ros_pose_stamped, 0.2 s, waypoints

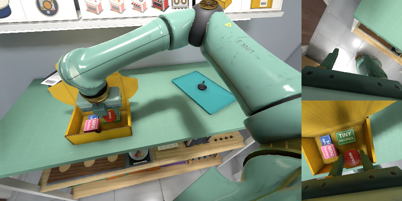R 470 -54 101, 19 -8 -98, -38 -92 1, 43. L 408 425 130, 21 0 -98, 0 -100 -1, 70. Base. Head -32 46. Camera 171 -41 439, 59 -37 -72, -52 -85 0
right_pose: {position: {x: 0.4702, y: -0.0541, z: 0.1010}, orientation: {x: 0.976, y: -0.192, z: 0.101, w: 0.023}}
right_gripper: {position: 0.0433}
left_pose: {position: {x: 0.4081, y: 0.4253, z: 0.1303}, orientation: {x: -0.995, y: 0.001, z: -0.103, w: 0.003}}
left_gripper: {position: 0.0702}
base: {forward: 0.0000, left: 0.0000, turn_left: 0.000}
head: {pan: -0.551, tilt: 0.800}

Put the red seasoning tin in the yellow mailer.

right_pose: {position: {x: 0.4706, y: -0.0524, z: 0.0545}, orientation: {x: 0.977, y: -0.187, z: 0.102, w: 0.019}}
right_gripper: {position: 0.0335}
left_pose: {position: {x: 0.4080, y: 0.4246, z: 0.1307}, orientation: {x: -0.995, y: 0.001, z: -0.103, w: 0.003}}
